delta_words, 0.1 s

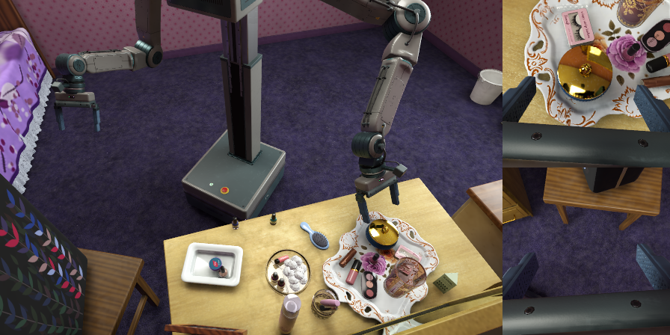R -614 724 796, -6 85 -52, -100 -8 -1, 110. L 378 779 484, 30 82 -49, -86 0 -52, 110. Camera 1655, -1 77 64, 100 1 0

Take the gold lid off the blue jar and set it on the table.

R left 1 down 14 tipaway 0 L down 14
